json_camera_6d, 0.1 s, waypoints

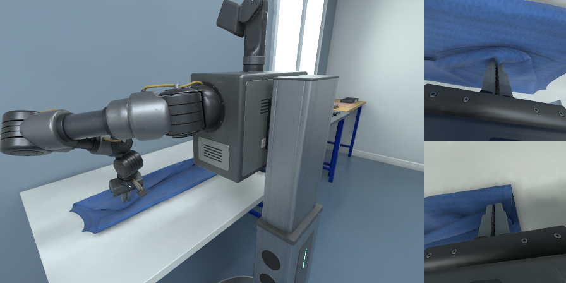R -77 93 1264, -44 61 66, 70 -23 67, 3. L -348 226 869, -30 72 62, -75 22 -63, 3. Base. Camera 531, -1 -95 -33
{"right": {"position": [-0.077, 0.093, 1.264], "rotation": [-0.565, -0.759, 0.324, 0.701, -0.235, 0.673], "gripper": 0.003}, "left": {"position": [-0.348, 0.226, 0.869], "rotation": [0.590, 0.653, -0.475, -0.748, 0.222, -0.625], "gripper": 0.003}, "base": [0.000, 0.000, 0.000]}

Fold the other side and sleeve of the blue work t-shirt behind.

{"right": {"position": [-0.079, 0.083, 1.262], "rotation": [-0.566, -0.759, 0.322, 0.699, -0.236, 0.675], "gripper": 0.000}, "left": {"position": [-0.353, 0.210, 0.869], "rotation": [0.591, 0.653, -0.475, -0.748, 0.222, -0.626], "gripper": 0.000}, "base": [0.000, 0.000, 0.000]}
